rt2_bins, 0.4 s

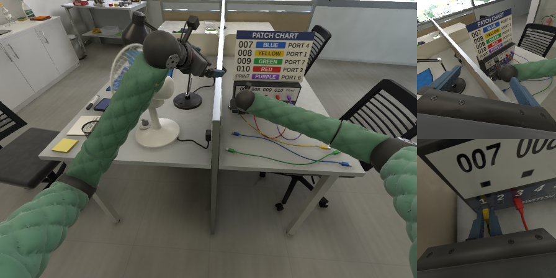R 970 -202 55, 73 -8 -68, -11 -99 0, 13. L 774 -32 375, 72 -56 -41, -70 -62 -36, 110. Base. Camera 146 -5 626, 72 -3 -69, -4 -100 0

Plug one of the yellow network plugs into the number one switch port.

0 139 127 128 128 128 128 255 128 128 128 128 128 128 0 128 128 128
